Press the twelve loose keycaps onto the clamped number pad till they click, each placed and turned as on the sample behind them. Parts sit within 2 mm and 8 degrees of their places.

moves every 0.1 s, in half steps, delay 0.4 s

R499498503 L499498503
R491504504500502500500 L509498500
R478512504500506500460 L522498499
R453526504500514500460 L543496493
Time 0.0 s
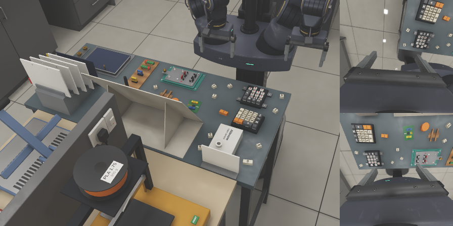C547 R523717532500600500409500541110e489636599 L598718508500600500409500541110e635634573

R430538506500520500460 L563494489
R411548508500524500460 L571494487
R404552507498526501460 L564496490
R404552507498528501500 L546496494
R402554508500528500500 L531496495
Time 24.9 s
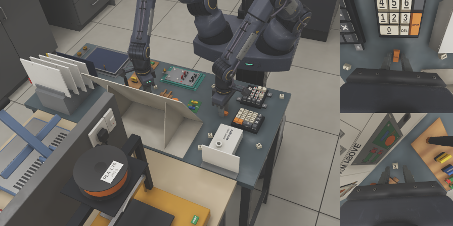C547 R447768536500600500461500592036e466654588 L526774504500600500443500418026e571656531

L503500501500500500493
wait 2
L501488502
L501472502
L503450501
L507436506500506500500
L527442525500536500500
L552460546500566500500
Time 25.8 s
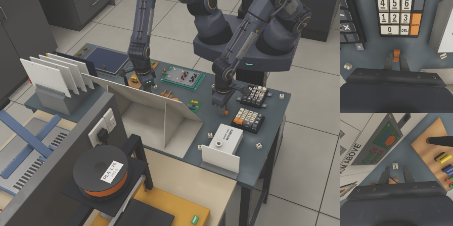C547 R447768536500600500461500592036e466654588 L527771504500600500443500418017e572654532

L568482557500582500500
L570494560500588500500
L568500561502590499500e565482503
L569500563502590499500e563486504
L570502560500588500500e559486508
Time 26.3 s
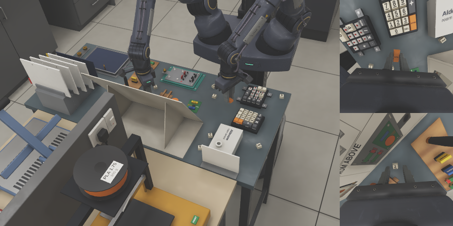C547 R447768536500600500461500592036e466654588 L536759513500600500414500449017e586644537

L566506558500584500500
L549518544500564500500
L532528531502542499500
L516526515502520499500
L505518506
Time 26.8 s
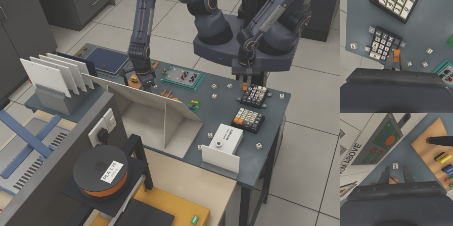C547 R448768536500600500461500592036e466654588 L554760529500600500404500528017e602640539

L501508502
hold
hold
hold
L501504502
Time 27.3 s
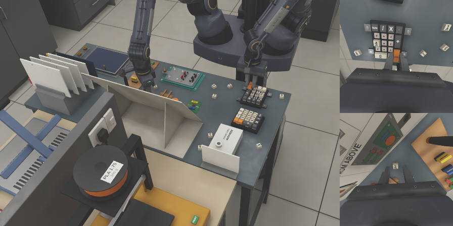C547 R447768536500600500461500592036e466654588 L558765533500600501412500547017e601641537

L501508502
L501510502
L503508501498500501510
L503504501498500501506
hold
hold
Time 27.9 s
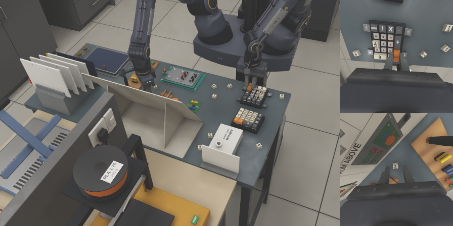C547 R447768536500600500461500592036e466654588 L558767533500600501411500546017e599642537

hold
L501488502
L503480501500500500477
L503484501
hold
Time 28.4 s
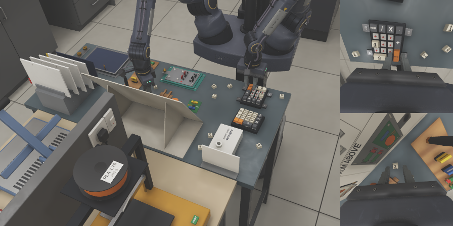C547 R448768536500600500461500592036e466654588 L558768533500600500411500546023e599642537

L501498502
L501500502
L501510502
L501520502
L501524502
L501528502
